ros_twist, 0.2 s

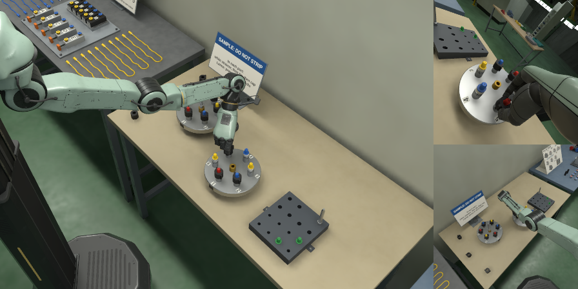R 693 124 978, 1 -1 -100, -43 -90 1, 17, tips 16 30 148, 21 77 150, 8 54 76, -13 52 67. Base. Camera 502 -1016 2328, 8 65 -75, 99 -13 0

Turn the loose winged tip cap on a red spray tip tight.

twist: {linear: {x: 0.000, y: 0.000, z: 0.000}, angular: {x: 0.00, y: 0.00, z: 0.00}}
gripper: {position: 0.017}
thumb: {thumb_x: 0.000, thumb_y: -0.006, thumb_z: 0.001}
index: {index_x: 0.005, index_y: 0.007, index_z: 0.001}
middle: {middle_x: 0.000, middle_y: 0.000, middle_z: 0.000}
ring: {ring_x: 0.000, ring_y: 0.000, ring_z: 0.000}
cmd_vel: {linear: {x: 0.000, y: 0.000}, angular: {z: 0.00}}
